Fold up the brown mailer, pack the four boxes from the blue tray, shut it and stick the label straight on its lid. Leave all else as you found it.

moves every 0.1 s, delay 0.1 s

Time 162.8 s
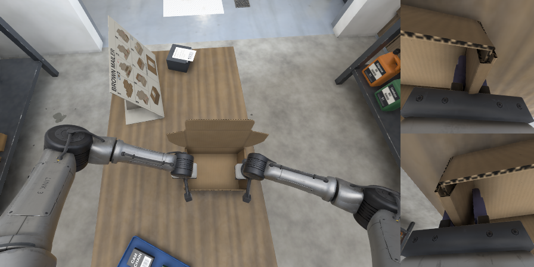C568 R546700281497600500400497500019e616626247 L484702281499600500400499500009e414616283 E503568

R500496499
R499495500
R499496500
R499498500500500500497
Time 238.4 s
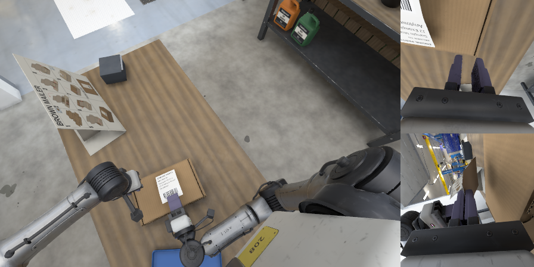C569 R476669255459517590507598484000e566662254 L443663261500600500409500458020e394597199 E457569

hold
hold
R500500501
hold
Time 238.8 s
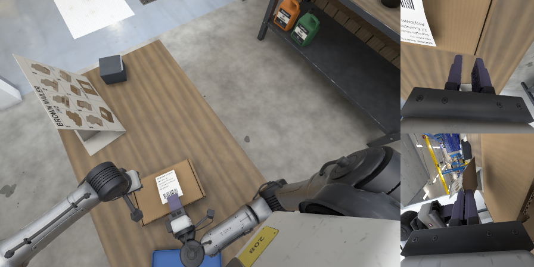C569 R476670255459517590507598484000e566662254 L443663261500600500409500458020e394597199 E457569

R499500501
hold
R500500501
hold
hold
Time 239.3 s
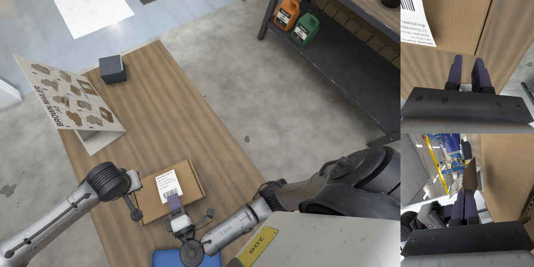C569 R476670256459517590507598484000e566662255 L443663261500600500409500458020e394597199 E457569

hold
R498512503 L508504504
R497523506 L518509510
R499523504 L531515517
R501518500 L539519522e523518535
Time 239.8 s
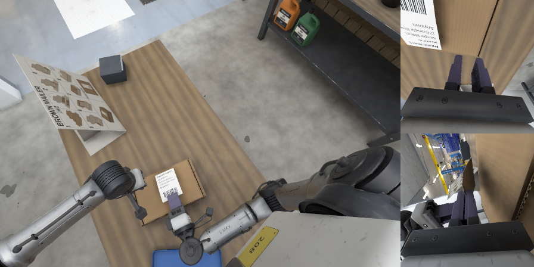C569 R475675257459517590507598484000e566662255 L447665263500600500409500458020e396599203 E457569

R502515497 L541523523e528519537
R502512497 L538524521e528519532
R501507498 L527526515
L515526508
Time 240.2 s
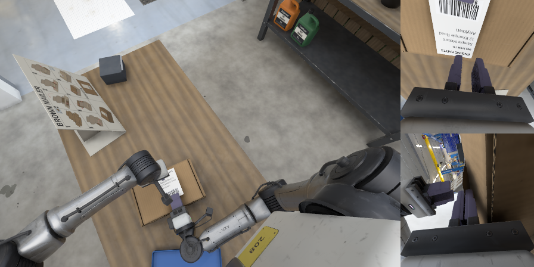C569 R476682257459517590507599484000e565662254 L463674273500600500409500458020e406608217 E457568

L505522503
L501518500
L499512500
R500500500500500500510 L500507500
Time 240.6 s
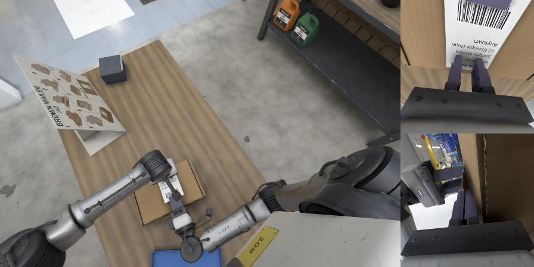C569 R476682256459517590507598484000e565662254 L467684275500600500409500458020e412613220 E457569

R500500500500500500508
L500503500
hold
hold
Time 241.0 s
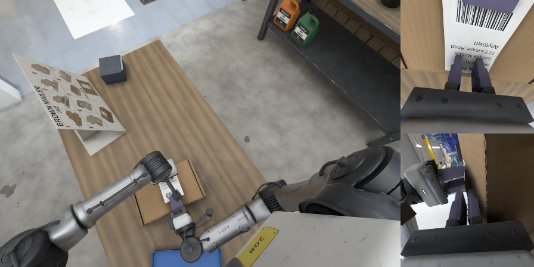C569 R476682256459517590507598484010e565662254 L467685275500600500409500458020e412614220 E457569

hold
hold
hold
hold
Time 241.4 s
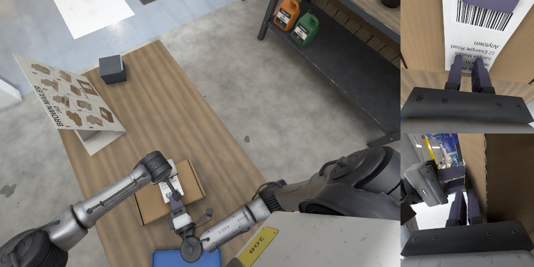C569 R476682256459517590507598484007e565662254 L467685275500600500409500458020e412614220 E457569

hold
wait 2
R501500499
hold
hold
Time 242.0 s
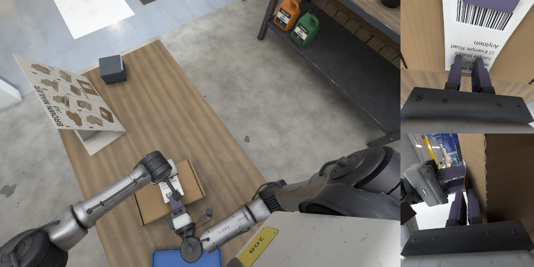C569 R476682256459517590507598484007e565662254 L467685275500600500409500458020e412614220 E457569

hold
R503498493
R507497485
R509497481
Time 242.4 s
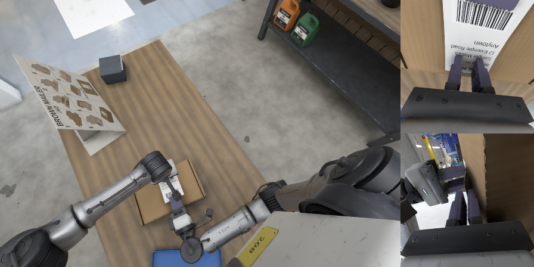C569 R476682255459517590507598484007e566662253 L467685275500600500409500458020e412614220 E457569

R509496482
R508493482
R510490481500500500533
R519485480e517498486 L500503500
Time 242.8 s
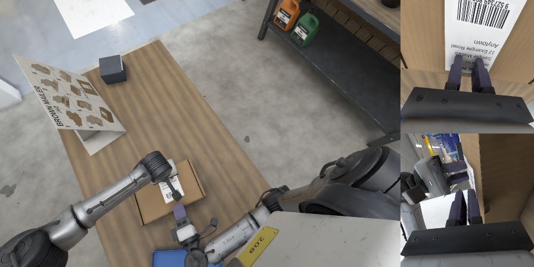C569 R480680247459518589507598484007e568662248 L467685275500600500409500458020e412614220 E457569

R530481482e530496484 L500502500
R542480495 L500491500
R549481510 L501480497
R553481519e556487513 L508482483
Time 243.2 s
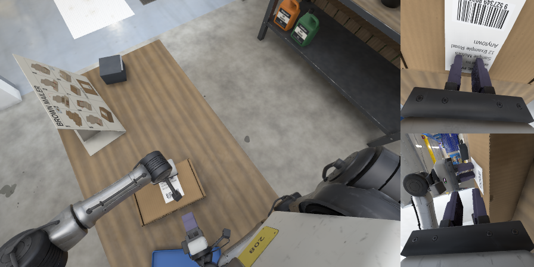C569 R492672241459518589508598484024e579660244 L467684275500600500409500458020e412614220 E457568

R552482520e557483511 L514494469
R542487514 L512508473
R528491510 L505516489
R513495507 L499517500e504506500
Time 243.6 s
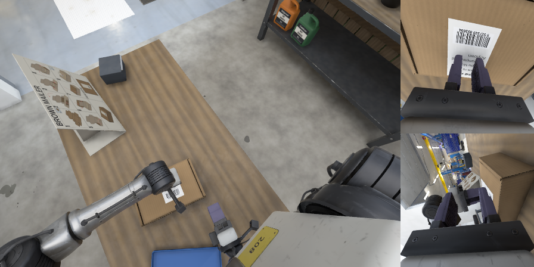C569 R513665248459518589508598483040e601654250 L471681265500600500409500458020e409614216 E457569

L498514501
L500508499
L500502499
L500491499
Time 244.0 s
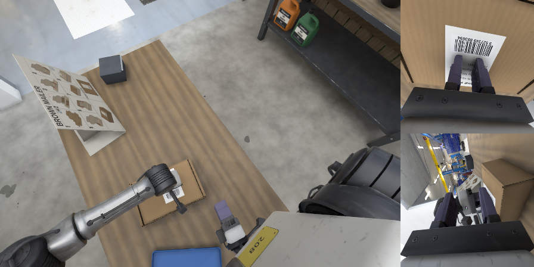C569 R516664249459518589507598484040e604652251 L471686266500600501409500458020e411616216 E457569

L502480496
L508482483
L512494471
L510508476
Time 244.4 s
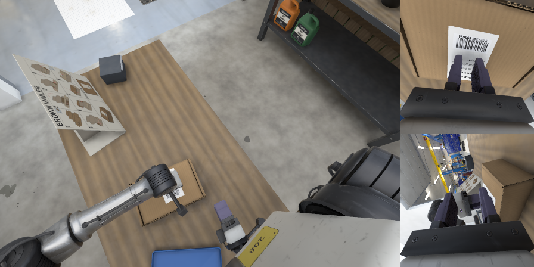C569 R516664250459517589507598484040e604653251 L473680263500600500409500458020e409614215 E457569

L504516491e503506497
L500517500
L500513502
R500500500 L500508499
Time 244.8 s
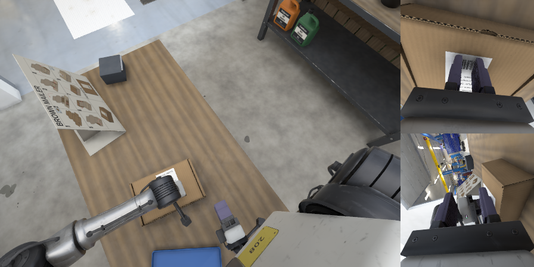C569 R516664249459517589507598484040e604653251 L475685257500600500409500458020e410617212 E457569

hold
L501504499
hold
hold
L501493499
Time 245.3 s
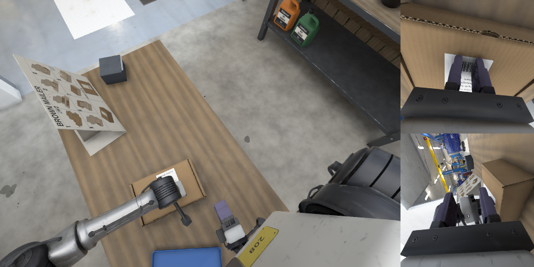C569 R516664250459518589507598484040e604653251 L475686257500600501409500458020e410618212 E457569

L500480499499500500520
L497463498
L492453495e484475500
L478458485e475471485
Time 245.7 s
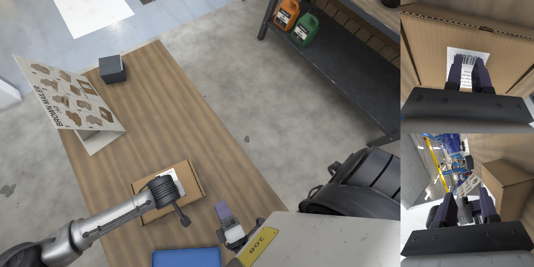C569 R516664250459518589507598484040e604652251 L475678256500600500409500458025e408615213 E457569

L464469474e469472466
L452478465e466472449
L447483462e468471438
L446485462e473470432
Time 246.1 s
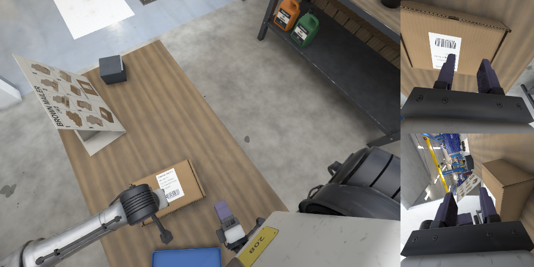C569 R516664250459518589507598484040e604652252 L461663246500600500409500458040e396602200 E457568

L449486464e480471432
L460489471e489477445
L473493480e495484463
L486497491500500500500
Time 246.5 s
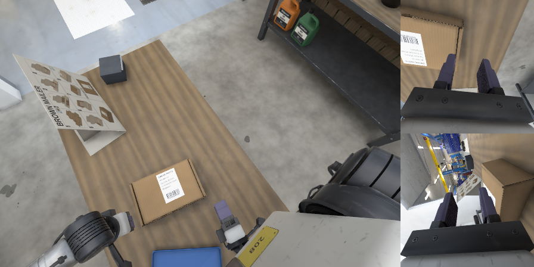C569 R516664249459518589507598484040e604652252 L440657231500600500409500458040e388591172 E457569

hold
hold
hold
hold
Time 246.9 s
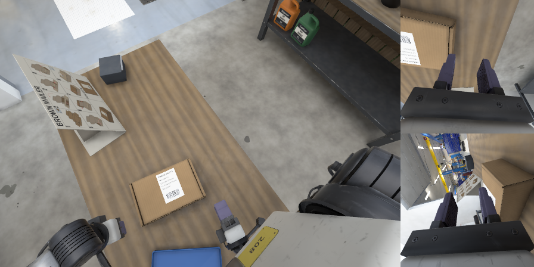C569 R516664250459518589507598484040e604652251 L437656229500600500409500458040e387588167 E457569

hold
hold
hold
hold
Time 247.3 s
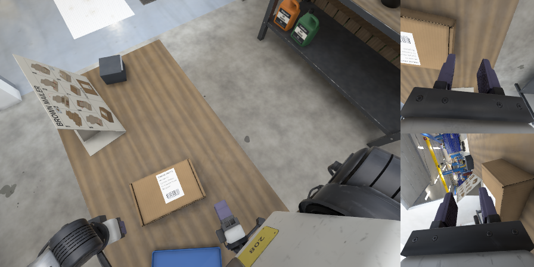C569 R516664249459518589507598484040e604652251 L437656229500600500409500458040e387588167 E457569

hold
hold
hold
hold
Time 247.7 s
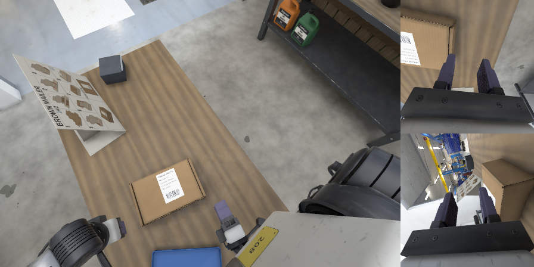C569 R516664249459518589507598484040e604653251 L437656229500600500409500458040e387588167 E457569

done
